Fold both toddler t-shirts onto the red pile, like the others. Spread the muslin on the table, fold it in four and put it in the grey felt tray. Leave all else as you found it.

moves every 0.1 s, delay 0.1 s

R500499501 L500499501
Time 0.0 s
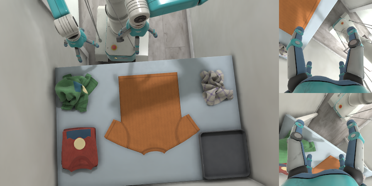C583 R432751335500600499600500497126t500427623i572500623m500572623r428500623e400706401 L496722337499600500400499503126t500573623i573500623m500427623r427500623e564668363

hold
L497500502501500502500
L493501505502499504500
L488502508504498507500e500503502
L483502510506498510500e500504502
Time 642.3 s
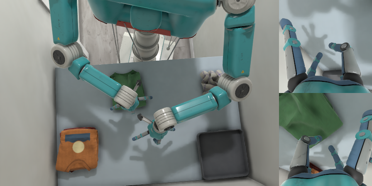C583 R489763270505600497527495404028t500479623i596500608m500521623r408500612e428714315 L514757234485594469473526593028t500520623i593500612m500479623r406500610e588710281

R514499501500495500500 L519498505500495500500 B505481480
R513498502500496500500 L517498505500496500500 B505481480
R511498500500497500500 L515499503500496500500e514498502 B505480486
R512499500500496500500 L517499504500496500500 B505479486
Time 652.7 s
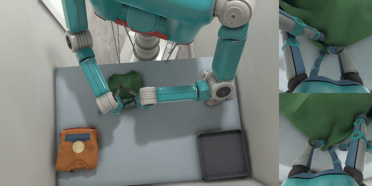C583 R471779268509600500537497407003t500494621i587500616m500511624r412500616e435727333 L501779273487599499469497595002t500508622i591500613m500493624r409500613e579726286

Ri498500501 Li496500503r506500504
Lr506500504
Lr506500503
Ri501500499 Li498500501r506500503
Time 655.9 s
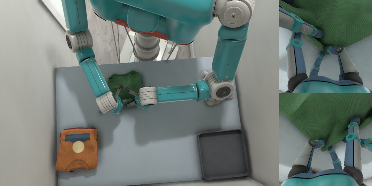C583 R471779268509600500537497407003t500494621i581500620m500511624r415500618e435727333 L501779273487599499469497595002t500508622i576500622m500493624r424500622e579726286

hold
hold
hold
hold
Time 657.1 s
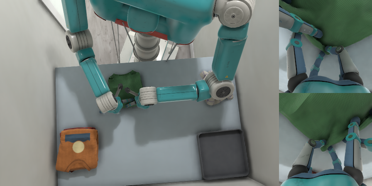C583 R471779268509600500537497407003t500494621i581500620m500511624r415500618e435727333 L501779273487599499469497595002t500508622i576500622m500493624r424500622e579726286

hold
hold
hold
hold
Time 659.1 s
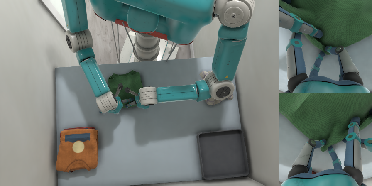C583 R471779268509600500537497407003t500494621i581500620m500511624r415500618e435727333 L501779273487599499469497595002t500508622i576500622m500493624r424500622e579726286

hold
hold
hold
R500500501 L500500502499500500500
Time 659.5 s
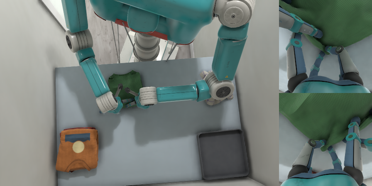C583 R471779268509600500537497407003t500494621i581500620m500511624r415500618e435727333 L501779273487599499469497595002t500508622i576500622m500493624r424500622e579726286

R500497502499500501500 L500498502
R500494502497500501500 L501494502497500501500
R499491502496501501500 L501491502496500501500
R499488502495501501500 L501489502495500501500r500500499
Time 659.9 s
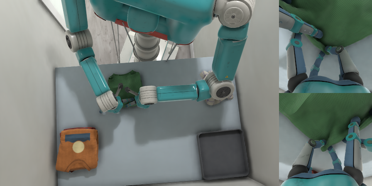C583 R471778268508600498536495407002t500495621i581500620m500510624r415500618e434729335 L501778274487599496469500595002t500508622i575500622m500493624r424500622e580726286

R500487502495500500500 L500487501495500501500
R501487502495500500500 L500486501494500501500
R500487502495500501500 L500486501494500501500
R500487502495500501500 L500487501495500501500
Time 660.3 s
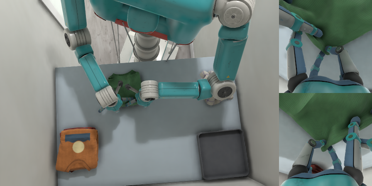C583 R471772269507599490536488407002t500495621i581500620m500511624r415500618e432730338 L501773274485598488469507595002t500508622i575500622m500493624r424500621e581726286

R500489502495500501500 L500489501496500501500r500500501
R500491501 L500491501497500501500
R500494501498500500500 L500494500
L500496500499501500500
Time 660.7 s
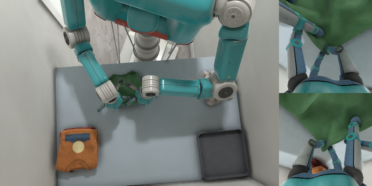C583 R471769269506599484536483408002t500495621i581500620m500511624r415500618e431731339 L501769274484597483469512594002t500508622i575500622m500493624r424500622e581725285

hold
L501499501499500500500r500500499
hold
R501498501
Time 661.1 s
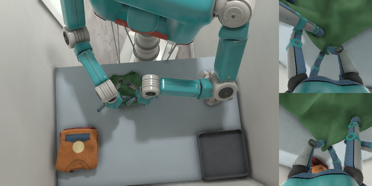C583 R471768269506598484536482408002t500495621i581500620m500511624r415500618e431731339 L501768274484597482469513594002t500508622i575500622m500493624r425500622e581725285

hold
Rr499500499
R500499500r501500501 Lr500500501
Rr507500504
Rr521500510
Rr521500509
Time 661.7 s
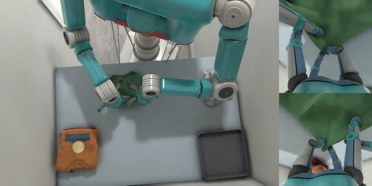C583 R471768269506598484536482408002t500495621i581500620m500511624r419500620e431731339 L501768274484597482469513594002t500508622i575500622m500493624r424500622e581725285

Rr522500508
Rr522500505 Lr499500499
Rr519500503
Rr515500502 Lr500500499
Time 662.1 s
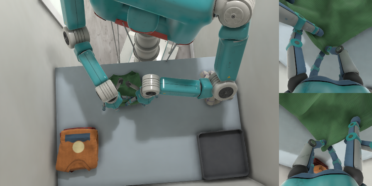C583 R471768269506598484536482408002t500495621i581500620m500511624r445500630e431731339 L501768274484597482469513594002t500508622i575500622m500493624r424500622e581725285

Rr512500500 Lr501500500
Rr509500499
Rr507500499
Rr507500498
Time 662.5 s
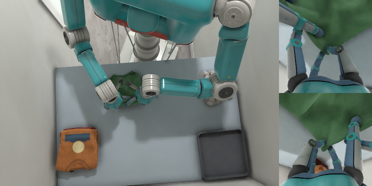C583 R471768269506598484536482408002t500495621i581500620m500511624r459500630e431731339 L501768274484597482469513594002t500508622i575500622m500493624r424500622e581725285

R500498501r507500498
R499495500498500501500r507500498 L499495500499500500500
R499492500497500501500r507500497 L498491499497500501500
R498487499495500501500r507500497 L497486498495501502500
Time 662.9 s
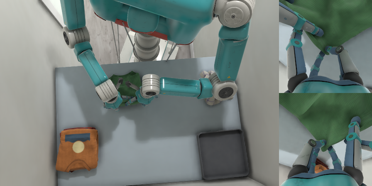C583 R471767269506598482536481409002t500495621i581500620m500511624r468500628e431731339 L501767274484597481469514594002t500508622i575500622m500493624r425500622e581725285

R497482498493501501500r506500497 L497483497493501502500
R496479497491501501500r505500497 L496480496491501502500
R495477497490500501500 L496477496490501502500e497493492
R495477497490500501500 L496476496490501502500e497492491
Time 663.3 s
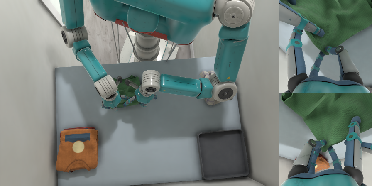C583 R469760267504596471535471411002t500495621i581500620m500511624r475500624e428731341 L499760272481593470470523592002t500507622i575500622m500493624r425500622e580723283

R496477497490501502500 L496477495490501502500t500470474
R497478497491501502500 L496478495491501502500
R496480498492500501500 L496480497492501502500m500543449
R497485498494500501500 L497485498494501502500
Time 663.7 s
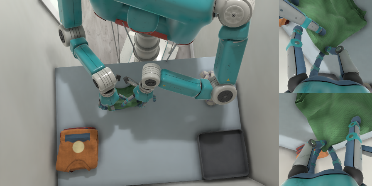C583 R467750266502591458536460416002t500496621i582500620m500511624r475500624e425731341 L497750269478588458470535589002t500507621i575500622m500492624r425500622e578720280

R498490499496500501500 L498490499496501501500
R500494500498500500500 L500494499
L500497500499500500500
hold
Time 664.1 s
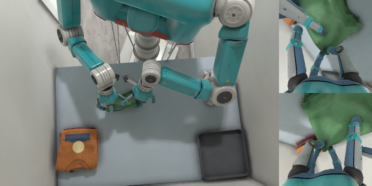C583 R467747265502588453536456418002t500496621i582500620m500511624r475500624e425731341 L497747268476585454470539587002t500507621i575500622m500492624r425500622e578720279

hold
hold
hold
hold
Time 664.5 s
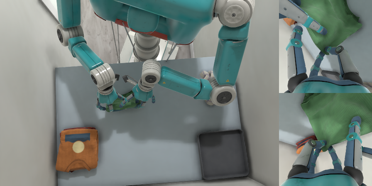C583 R467747265502588453536456418002t500496621i582500620m500511624r475500624e425731341 L496747268476585453470539587002t500507621i575500622m500492624r425500622e578720279

R500498500
R500494499498500500500 L500494499498501501500
R499489497497501501500 L499489496496501501500
R498483494495501501500 L498483493494501501500
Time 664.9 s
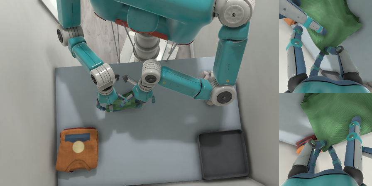C583 R466746264502587452536454419002t500496621i582500619m500511624r475500624e425731341 L496746268475584452470541586002t500507621i575500622m500492624r425500622e578719279

R497478491492501501500 L497478490493502501500
R495474489491501501500 L496475488491502502500e497487488
R493473488490501501500 L494473486490502503500
R492474486490502501500 L493474485489502502500
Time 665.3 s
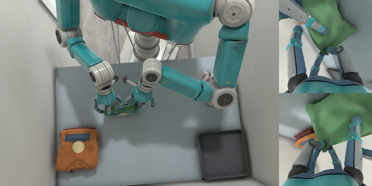C583 R465736260500581442535446424001t500496620i582500619m500511624r475500624e423729338 L495736263472577443471550582001t500507621i575500622m500492625r425500622e576714274

R491475485490502501500 L492475484489502502500
R490476484490501501500 L491476483490502502500
R489477484491501501500 L489476482491502501500
R487477482492501501500 L486477482492502501500e490484490
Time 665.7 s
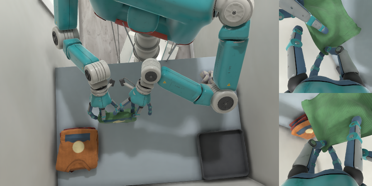C583 R460726253497572431534436432001t500496620i582500619m500511624r475500624e420726335 L491726255468567433472561574001t500507621i575500622m500492625r425500622e574709270

R484478481492501500500 L484478481492502501500e489484490
R483480480492501500500 L484480480492501501500e489486492
R482483479492501500500 L483483480492501501500e489488493
R482487479492501500500 L482487479492502501500
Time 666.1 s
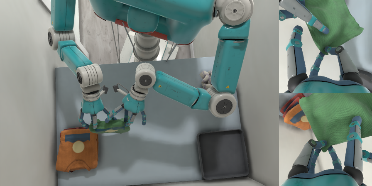C583 R454717244496563423533428439001t500496620i582500619m500511624r475500624e417722332 L484717246466558426472569567001t500506621i575500622m500492625r425500622e569703266

R482491478492501500500 L483491478492502500500
R483493477493500500500 L483492477493501500500
R483494477494500500500 L483494477494501500500
R483495478494500500500 L484495478494501500500
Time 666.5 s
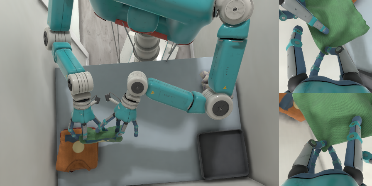C583 R446714233496555416533422447001t500497620i583500619m500511624r476500624e414720331 L476713236465550421473576560001t500506621i575500622m500492625r425500622e564700265

R485496480494500500500 L486497480494501500500e491493498
R489497485496500500500 L489497485e493493498
R493498491497500500500 L493498490497501501500e495496499
R496499496 L497498496
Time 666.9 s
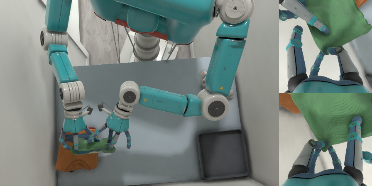C583 R440712225496549413533418452001t500497620i583500619m500511624r476500624e412718330 L470713228464545418474579555001t500506621i575500622m500492625r425500622e561697264

L500498499499500500500
hold
hold
R501498501
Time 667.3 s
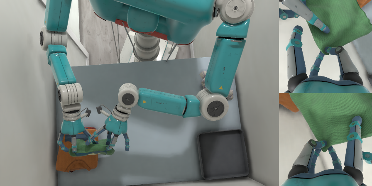C583 R439713224496548412533418453001t500497620i583500619m500511624r476500624e412718330 L470712227464543418474580554001t500506621i575500622m500492625r425500622e561697264

hold
hold
R502498501 L501498502
hold
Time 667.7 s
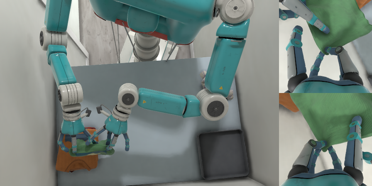C583 R439713224496548412533418453001t500497620i583500619m500511624r476500624e412718330 L470712227464543418474580554001t500506621i575500622m500492625r425500622e561697264

hold
L500499501
hold
hold
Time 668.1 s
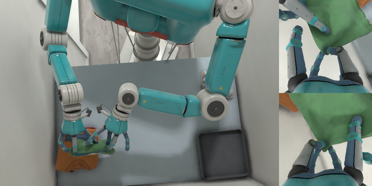C583 R440712224496548412533418453001t500497620i583500619m500511624r476500624e413718330 L470713227464544418474580554001t500506621i575500622m500492625r425500622e561697264

hold
hold
hold
hold
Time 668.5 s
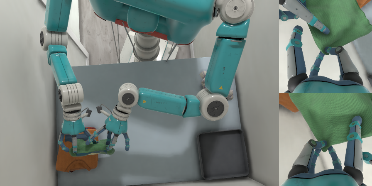C583 R440712224496548412533418453001t500497620i583500619m500511624r476500624e413718330 L470713227464544418474580554001t500506621i575500622m500492625r425500622e561697264

hold
Re512507501
Re523513503
R501498502e527514503
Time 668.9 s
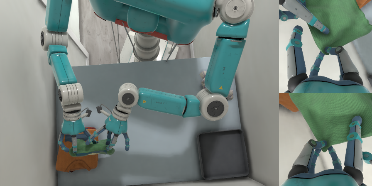C583 R440712224496548412533418453001t500497620i583500619m500511624r476500624e417721331 L470713227464544418474580554001t500506621i575500622m500492625r425500622e561697264

Re526511502
R500499501
hold
hold
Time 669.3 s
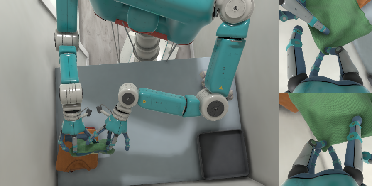C583 R440712224496548412533418453001t500497620i583500619m500511624r476500624e424724331 L470713227464543418474580554001t500506621i575500622m500492625r425500622e561697264

hold
hold
hold
hold
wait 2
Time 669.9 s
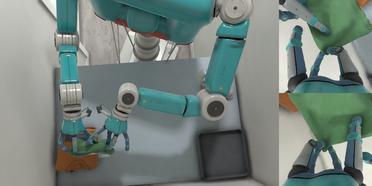C583 R440712224496548412533418453001t500497620i583500619m500511624r476500624e424724331 L470713227464543418474580554001t500506621i575500622m500492625r425500622e561697264

hold
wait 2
R496498498 L497498498
R492498495 L492498495
R486499491499500500500 L486499490499500500500
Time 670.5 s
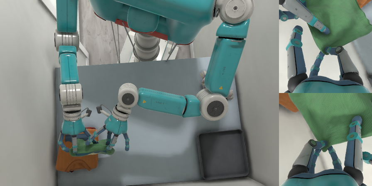C583 R439712224496548412533418453001t500497620i583500619m500511624r476500624e423723331 L469712226464543418474580554001t500506621i575500622m500492625r425500622e559697264

R482500487498500500500 L483500486498500499500
R480500483498500500500 L481499483497500499500
R479500481497500499500 L480499481
R479500480 L480501480498501500500e481492502
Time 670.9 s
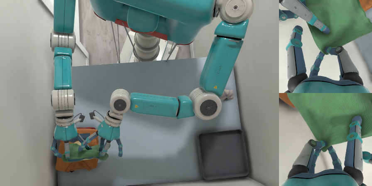C583 R432713218496546412533417455001t500497620i583500619m500511624r476500624e420721329 L462713220464542416474582552001t500506621i575500622m500492625r425500622e554696265

R481502480498500500500 L481501480497501500500e481492503
R483501479497500500500 L484502480497500500500e481493504
R484502479497500500500 L485502479498500500500
R485503479497500500500 L486502478498500500500
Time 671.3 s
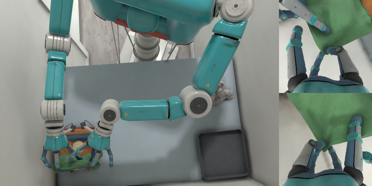C583 R423714207496542410532415459001t500497620i583500619m500511624r476500624e417714324 L453714210464539415474583549001t500506621i575500622m500492625r425500622e543692267

R487504478497500500500 L487502477497500500500
R489506476 L489505475497500500500
R491509476498500500500 L491509476497501500500
R494513484498500500500 L495513484
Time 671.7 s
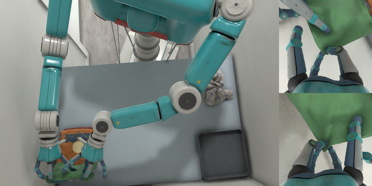C583 R417717197496539408532413462001t500497620i583500619m500511624r476500624e418705317 L447717199464536414474585546001t500506621i575500622m500492625r425500622e533689272

R497515495 L499515494
R500513500 L501513500
R501511502501500500500 L501511502501500500500
R501506501
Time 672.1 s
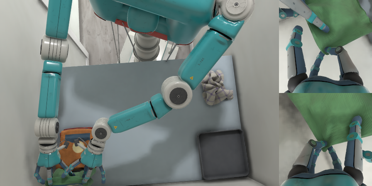C583 R416723193497538408532413463001t500497620i583500619m500511624r476500624e420704316 L446723196464535414475586545001t500506621i575500622m500492625r425500622e529691275

hold
L500498501
hold
hold
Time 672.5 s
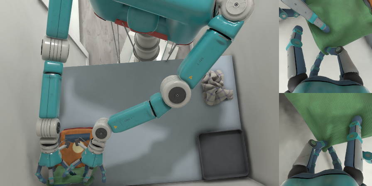C583 R416725193497539408532413462001t500497620i583500619m500511624r476500624e420704315 L446725196464536414475585546001t500506621i575500622m500492625r425500622e529691275

hold
hold
hold
R499498501
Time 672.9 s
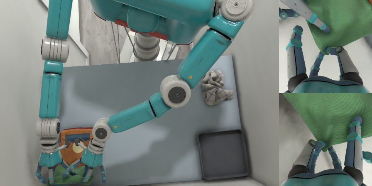C583 R416725193497539408532413462001t500497620i583500619m500511624r476500624e420704315 L446725196464536414475585546001t500506621i575500622m500492625r425500622e529691275

hold
hold
hold
hold
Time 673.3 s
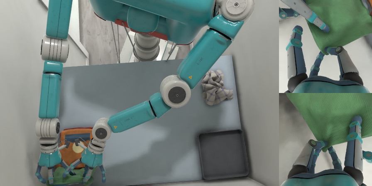C583 R416725193497539408532413462001t500497620i583500619m500511624r476500624e420704315 L446725196464536414475585546001t500506621i575500622m500492625r425500622e529691275

hold
hold
hold
hold
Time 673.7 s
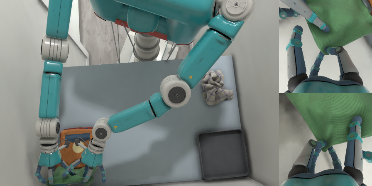C583 R416725193497539408532413462001t500497620i583500619m500511624r476500624e420704315 L446725196464536414475585546001t500506621i575500622m500492625r425500622e529691275

hold
hold
hold
hold
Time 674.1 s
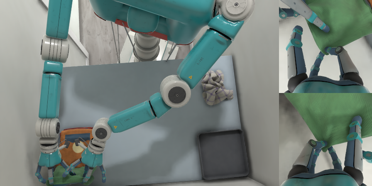C583 R416725193497539408532413462001t500497620i583500619m500511624r476500624e420704315 L446725196464536414475585546001t500506621i575500622m500492625r425500622e529691275

hold
hold
hold
hold
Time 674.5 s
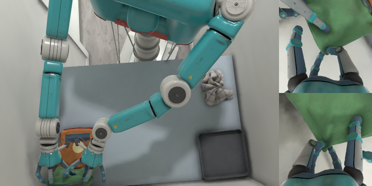C583 R416725193497539408532413462001t500497620i583500619m500511624r476500624e420704315 L446725196464536414475585546001t500506621i575500622m500492625r425500622e529691275

hold
hold
hold
hold
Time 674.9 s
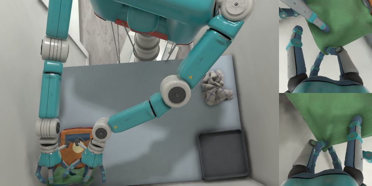C583 R416725193497539408532413462001t500497620i583500619m500511624r476500624e420704315 L446725196464536414475585546001t500506621i575500622m500492625r425500622e529691275

hold
hold
hold
hold
hold
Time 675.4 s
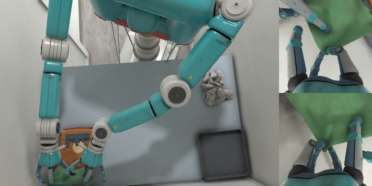C583 R416725193497539408532413462001t500497620i583500619m500511624r476500624e420704315 L446725196464536414475585546001t500506621i575500622m500492625r425500622e529691275

R501503502 L501503501
R501509502 L500508501
R501514502502501500500 L500514502501500500500
R500515504503501500500 L500516504503500500500
